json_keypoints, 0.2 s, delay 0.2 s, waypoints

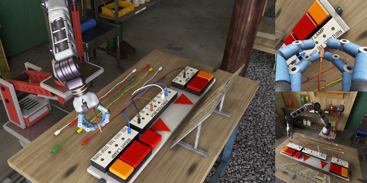R 877 -372 1042, 41 5 -91, -59 -74 -31, 20, tips 18 -18 131, 18 18 131, -18 12 144, -18 -11 143. Base. Camera 1449 -960 1807, -45 67 -60, 83 56 1
{"arm": {"points": [827.8, -378.3, 1151.6, 888.4, -357.0, 1048.4, 865.0, -386.5, 1036.1], "thumb": [18.4, -17.8, 130.7], "index": [18.4, 17.8, 130.6], "middle": [-18.4, 11.6, 143.9], "ring": [-18.4, -10.9, 143.3]}, "base": [0.0, 0.0, 0.000]}

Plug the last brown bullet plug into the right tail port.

{"arm": {"points": [918.1, -358.5, 1138.6, 931.2, -317.3, 1024.9, 913.0, -352.3, 1017.2], "index": [18.4, 17.6, 129.8], "middle": [-18.4, -7.0, 134.4], "ring": [-18.4, 7.2, 134.3]}, "base": [0.0, 0.7, 0.001]}
